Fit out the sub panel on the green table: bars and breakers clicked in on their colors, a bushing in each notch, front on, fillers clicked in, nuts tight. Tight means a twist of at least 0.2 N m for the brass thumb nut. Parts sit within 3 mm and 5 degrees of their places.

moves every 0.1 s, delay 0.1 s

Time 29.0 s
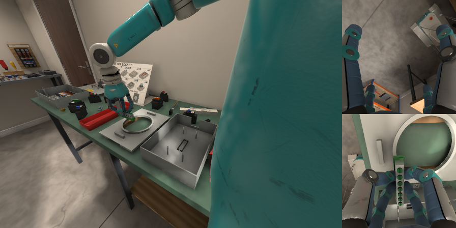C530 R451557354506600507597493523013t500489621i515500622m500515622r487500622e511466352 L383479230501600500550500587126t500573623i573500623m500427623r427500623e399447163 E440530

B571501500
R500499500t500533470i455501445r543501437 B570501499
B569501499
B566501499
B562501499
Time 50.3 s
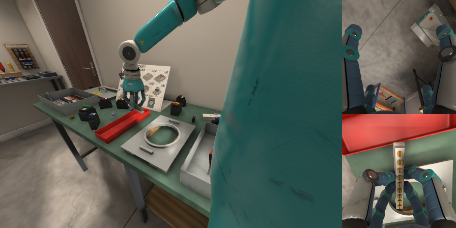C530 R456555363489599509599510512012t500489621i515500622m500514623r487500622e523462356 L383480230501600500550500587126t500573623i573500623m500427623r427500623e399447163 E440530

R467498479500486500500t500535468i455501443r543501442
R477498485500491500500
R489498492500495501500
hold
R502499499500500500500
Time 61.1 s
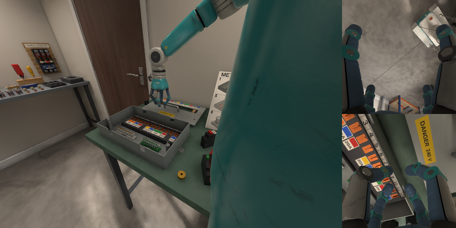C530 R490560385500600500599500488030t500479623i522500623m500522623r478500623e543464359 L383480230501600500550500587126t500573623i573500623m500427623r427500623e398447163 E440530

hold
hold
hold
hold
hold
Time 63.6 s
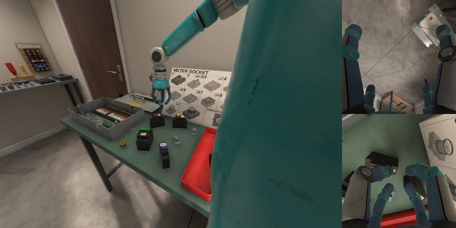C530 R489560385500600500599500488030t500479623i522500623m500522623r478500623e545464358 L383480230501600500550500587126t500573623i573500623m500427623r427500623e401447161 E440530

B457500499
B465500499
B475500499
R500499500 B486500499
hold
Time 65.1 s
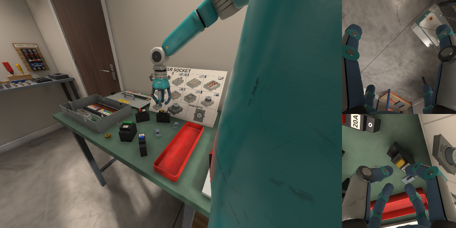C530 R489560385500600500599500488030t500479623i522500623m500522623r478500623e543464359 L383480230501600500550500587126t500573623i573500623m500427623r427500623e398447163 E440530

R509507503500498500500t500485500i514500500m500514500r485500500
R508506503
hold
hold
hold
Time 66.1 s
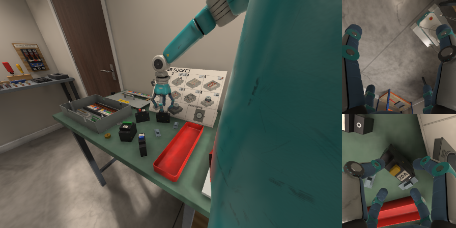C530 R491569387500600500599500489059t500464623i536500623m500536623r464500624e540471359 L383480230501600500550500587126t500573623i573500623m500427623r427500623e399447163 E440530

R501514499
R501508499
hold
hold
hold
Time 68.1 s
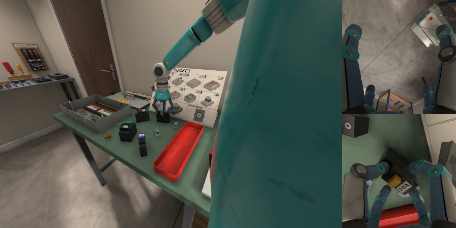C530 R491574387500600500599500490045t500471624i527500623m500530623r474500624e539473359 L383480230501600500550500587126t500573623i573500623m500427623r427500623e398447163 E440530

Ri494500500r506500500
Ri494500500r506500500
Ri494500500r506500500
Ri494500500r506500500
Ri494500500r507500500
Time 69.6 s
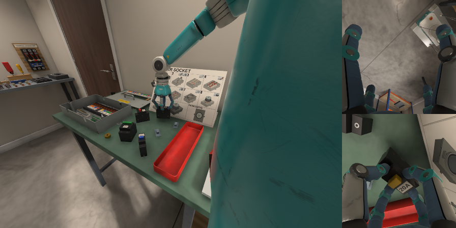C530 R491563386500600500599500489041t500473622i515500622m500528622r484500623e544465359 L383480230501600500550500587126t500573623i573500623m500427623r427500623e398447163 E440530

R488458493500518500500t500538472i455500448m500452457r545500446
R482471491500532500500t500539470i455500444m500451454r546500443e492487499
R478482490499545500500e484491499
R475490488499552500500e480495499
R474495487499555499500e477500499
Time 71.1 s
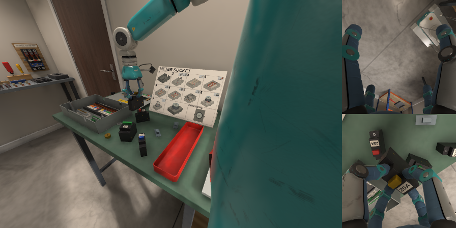C530 R460545373500600500450500413040t500474622i515500622m500527621r485500622e521457355 L383480230501600500550500587126t500573623i573500623m500427623r427500623e398447163 E440530

hold
B503500500
B510500500
B521500500
B532500500
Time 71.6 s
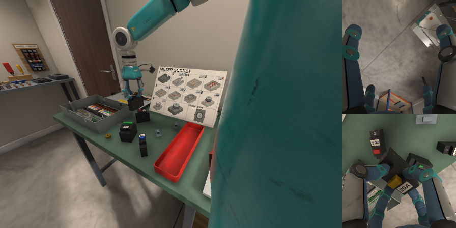C530 R460545373500600500451500413040t500474622i515500622m500527621r485500622e519458356 L383479230501600500550500587126t500573623i573500623m500427623r427500623e396447164 E440530

B542500500
B550500500
Ri455500445 B557500499
B563500499
B566500499
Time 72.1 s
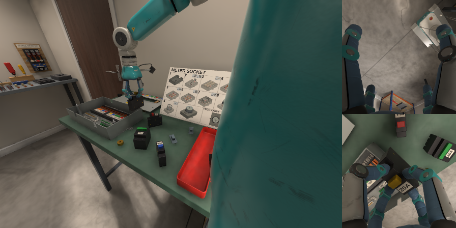C530 R460545373500600500451500413040t500474622i515500622m500527621r485500622e518458357 L383480230501600500550500587126t500573623i573500623m500427623r427500623e395447165 E440530

B567500499
B566500500
B563500500
B558500500
B551500500
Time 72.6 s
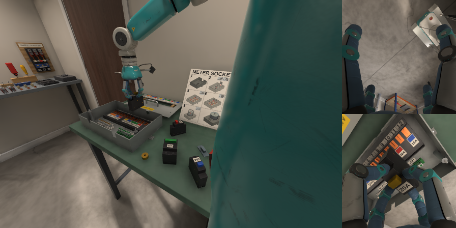C530 R460546373500600500451500413040t500474622i515500622m500527621r485500622e519457356 L383480230501600500550500587126t500573623i573500623m500427623r427500623e396447164 E440530

B542500500
B532500501
B521500501
B510500501
hold
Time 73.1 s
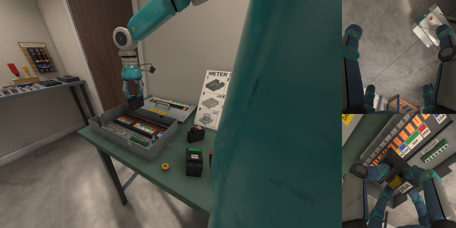C530 R460546373500600500451500413040t500474622i515500622m500527621r485500622e522457355 L383480230501600499550500587126t500573623i573500623m500427623r427500623e399447162 E440530

hold
hold
hold
hold
hold
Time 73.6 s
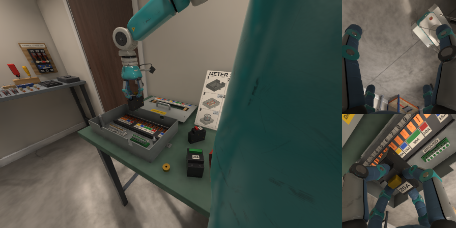C530 R460546373500600500451500413040t500474622i515500622m500527621r485500622e522458355 L383480230501600500550500587126t500573623i573500623m500427623r427500623e399447162 E440530

hold
hold
hold
R497510500501500500500
R495523500
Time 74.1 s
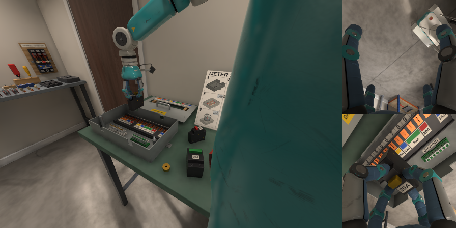C530 R460546373500600500451500413040t500474622i515500622m500527621r485500622e520459355 L383480230501600500550500587126t500573623i573500623m500427623r427500623e399447163 E440530

R497532500501501500500
R499535500
R501531499i455501446
R502522499
R501511499
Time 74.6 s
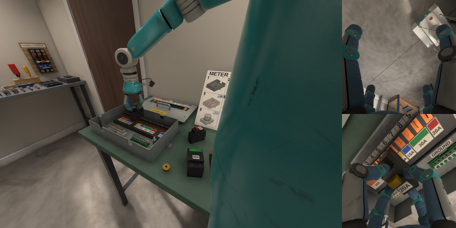C530 R459563373500600501450501413040t500474622i515500622m500527621r485500622e515469354 L383480230501600500550500587126t500573623i573500623m500427623r427500623e399447163 E440530

hold
hold
hold
R501502500499499501500
R501507500
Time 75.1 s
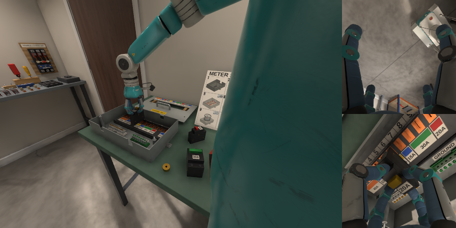C530 R459565373500600501450501413040t500474622i515500622m500527621r485500622e515470354 L383480230501600500550500587126t500573623i573500623m500427623r427500623e399447163 E440530

R500510499
R500510499
R501510499
R501510500
R502512499
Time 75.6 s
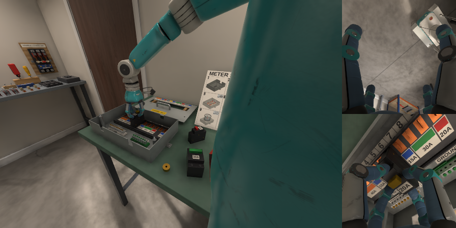C530 R458571373499600501451500413040t500474622i515500622m500527621r485500622e513474353 L383480230501600500550500587126t500573623i573500623m500427623r427500623e398447163 E440530

R502516499i455501448m500451454r546501444
R502516499i455500446m500451455
R501514500
R501509500
R501503500
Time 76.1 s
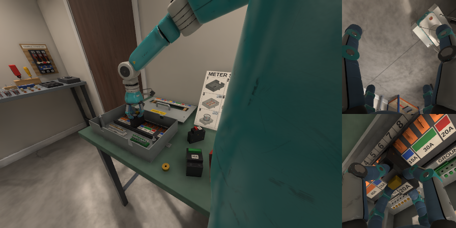C530 R458571374499600501451500413040t500474621i515500622m500527621r485500622e513475354 L383480230501600500550500587126t500573623i573500623m500427623r427500623e398447163 E440530

R501499500
R501495500
R501494500
hold
hold
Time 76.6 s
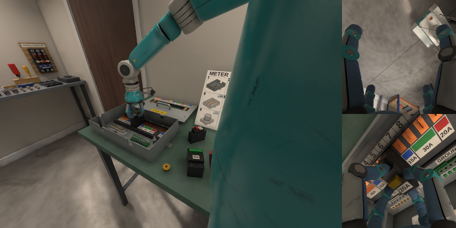C530 R459571373500600500451500413040t500474621i515500622m500527621r485500622e514474353 L383480230501600500550500587126t500573623i573500623m500427623r427500623e399447162 E440530

R501495500t500532480i460500462m500457469r541500461
Rt500512496i482500491m500482494r518500491
Rt500499500i500500501m500500501r499500500
Rt500498500i501500500m500501500r498500500
Rt500497499i502500499m500502499r498500499
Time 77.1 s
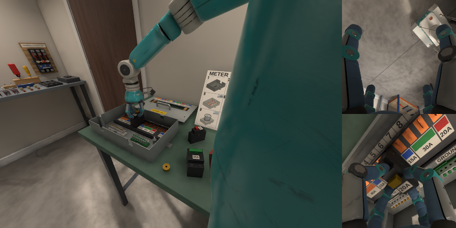C530 R458570373499600500451500413044t500472622i517500623m500529623r483500623e514474354 L383480230501600500550500587126t500573623i573500623m500427623r427500623e399447163 E440530

Rt500497500i503500499m500503499r497500499
Rt500490501i517500499m500509500r483500500
Rt500492501i521500499m500510500r482500500
Rt500495501i516500500m500506501
Rt500501501i507500500m500500501r492500500
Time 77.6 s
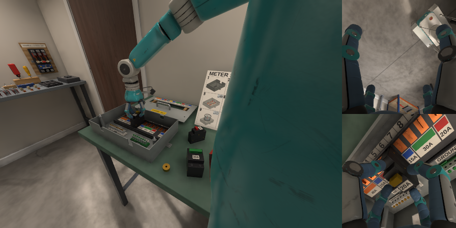C530 R458570373499600501451500413062t500463622i533500623m500538622r469500623e514474354 L383480230501600500550500587126t500573623i573500623m500427623r427500623e398447163 E440530

R501498499
R501490499t500501501
R501481500
R501475500m500499500
R501476499
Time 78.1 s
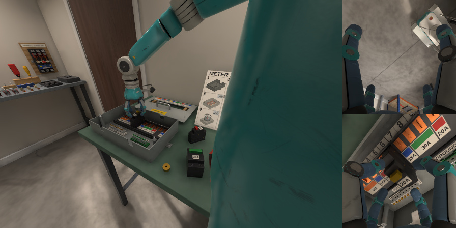C530 R459565373500600500451500413059t500464623i536500623m500537623r464500623e516469354 L383480230501600500550500587126t500573623i573500623m500427623r427500623e399447163 E440530

R501484499
hold
hold
hold
B499500500
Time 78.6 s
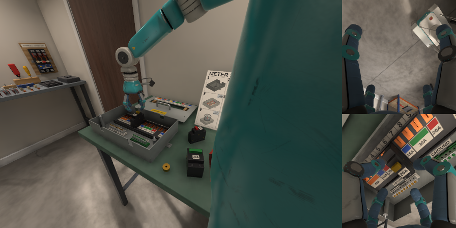C530 R459560373500600500451500413059t500464623i536500623m500536623r464500623e517467355 L383480230501600500550500587126t500573623i573500623m500427623r427500623e399447163 E440530

B496500500
B491500500
B486500500
B482500500
B477500500
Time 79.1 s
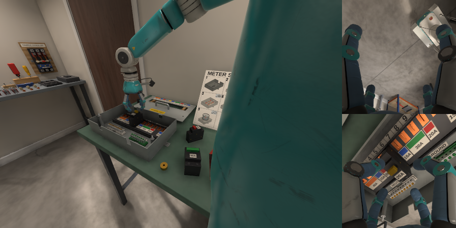C530 R459560373500600500451500413059t500464623i536500623m500536623r464500623e517467354 L383480230501600500550500587126t500573623i573500623m500427623r427500623e399447162 E440530

B472500500
R501498499 B467500500
B463500500
B459500500
B455500500
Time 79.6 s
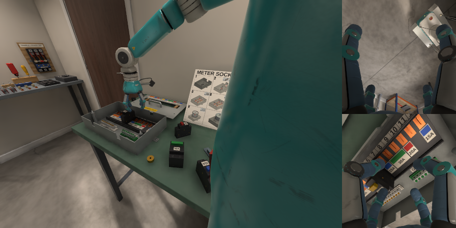C530 R459560373500600500451500413059t500464623i536500623m500536623r464500623e519467353 L383480230501600500550500587126t500573623i573500623m500427623r427500623e401447161 E440530

B451500500
B447500500
B444500500
B441500500
B438500500
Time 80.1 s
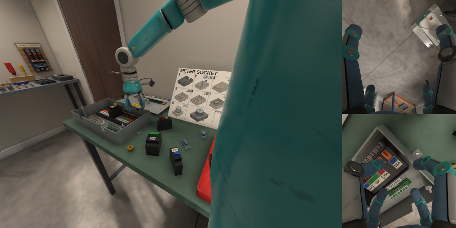C530 R459560373500600500451500413059t500464623i536500623m500536623r464500623e517467355 L383480230501600500550500587126t500573623i573500623m500427623r427500623e399447163 E440530

B435500500
B433500500
B430500500
B428500500
B427500501
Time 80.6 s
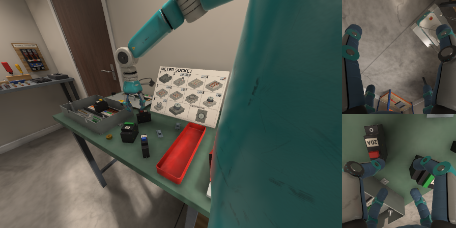C530 R459560373500600500451500413059t500464623i536500623m500536623r464500623e520467353 L383480230501600500550500587126t500573623i573500623m500427623r427500623e402447161 E440530

B426500501
B426500501
B424500501
B424500501
B425500501
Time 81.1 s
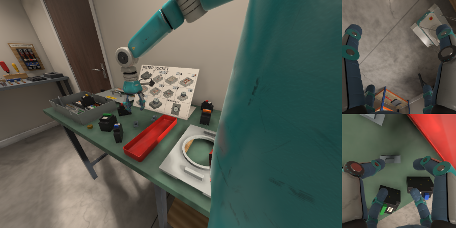C530 R459560373500600500451500413059t500464623i536500623m500536623r464500623e517467354 L383480230501600500550500587126t500573623i573500623m500427623r427500623e399447163 E440530

B424500501
B425500501
B427500501
B428500501
B429500501
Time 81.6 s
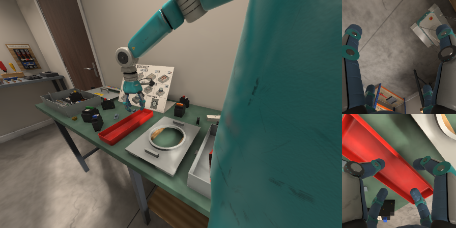C530 R458560373499600500451500413059t500464623i536500623m500536623r464500623e517467355 L383480230501600500550500587126t500573623i573500623m500427623r427500623e398447163 E440530

B431500501
B434500500
B435500500
B438500500
B442500500
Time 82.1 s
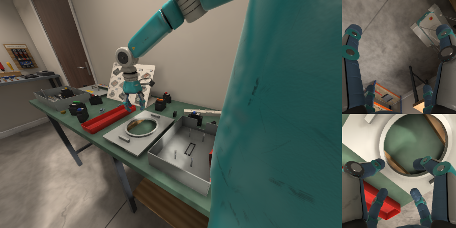C530 R458560373500600500451500413059t500464623i536500623m500536623r464500623e517467355 L383480230501600500550500587126t500573623i573500623m500427623r427500623e398447163 E440530

B444500500
B448500500
B452499501
B456499501
B460500499
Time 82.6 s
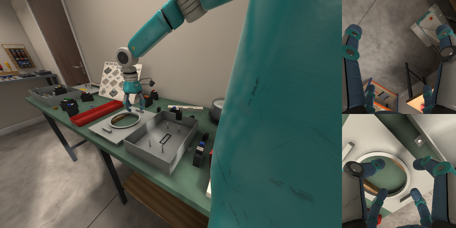C530 R458560373499600500451500413059t500464623i536500623m500536623r464500623e519467354 L383480230501600500550500587126t500573623i573500623m500427623r427500623e400447162 E440530

B464500498
B468500498
B473500498
B477500498
B482500498
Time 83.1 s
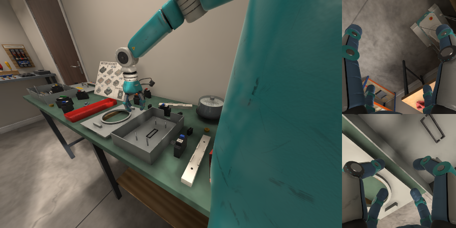C530 R458560373499600500451500413059t500464623i536500623m500536623r464500623e516467355 L383480230501600500550500587126t500573623i573500623m500427623r427500623e398447163 E440530

B487500498
B492500498
hold
hold
hold
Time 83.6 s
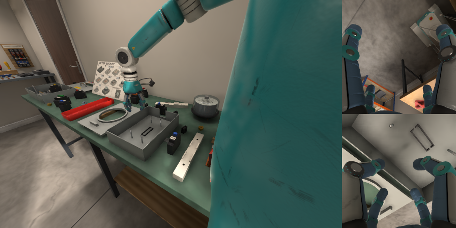C530 R458560373499600500451500413059t500464623i536500623m500536623r464500623e517467355 L383480230501600500550500587126t500573623i573500623m500427623r427500623e398447163 E440530

hold
hold
hold
hold
R512499490
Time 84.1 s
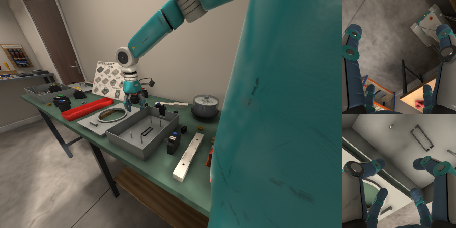C530 R458560373500600500451500413059t500464623i536500623m500536623r464500623e517467355 L383480230501600500550500587126t500573623i573500623m500427623r427500623e398447163 E440530

R526498480
R538497472
R543498467500499500500
R544499465
R544499465
